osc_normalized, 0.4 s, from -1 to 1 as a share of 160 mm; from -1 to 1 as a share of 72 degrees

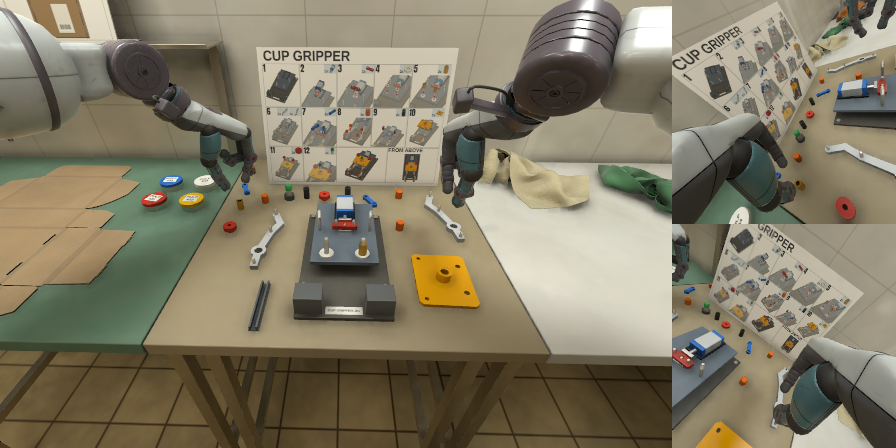R 743 -194 114, 0 0 -100, 100 9 0, 10, tips 21 37 153, 23 80 155, 9 55 93. L 848 230 75, 0 0 -100, -74 67 0, 13, tips 21 -35 153, 23 -81 154, 8 -54 93. Base. Camera 266 2 392, 80 2 -60, 2 -100 0

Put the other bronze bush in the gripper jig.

[0.000, 0.000, 0.000, 0.000, 0.000, 0.000, 0.84, 0.000, 0.000, 0.000, 0.000, 0.000, 0.000, 0.000, 0.000, 0.000, 0.028, 0.041, -0.058, -0.001, 0.002, 0.030, 0.78, 0.000, 0.000, 0.000, 0.000, 0.000, 0.000, 0.000, 0.000, 0.000, 0.000, 0.000, 0.000]
